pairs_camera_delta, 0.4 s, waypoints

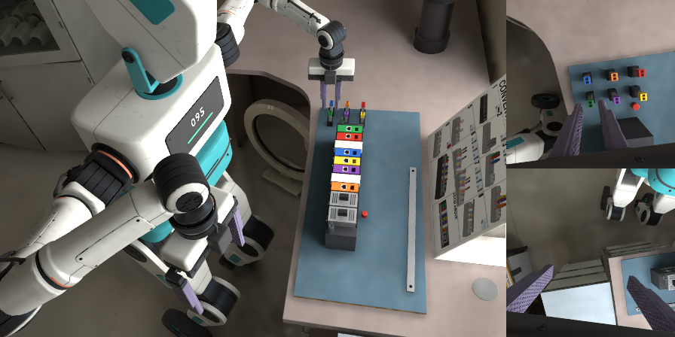R -62 177 798, 12 61 78, 48 -72 50, 128. L 241 -199 1447, 12 61 78, 98 7 -20, 27. Base. Camera 1138, -11 -61 -78

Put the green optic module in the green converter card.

R: position x=+0 y=+0 z=+0 | L: position x=+3 y=+20 z=+26
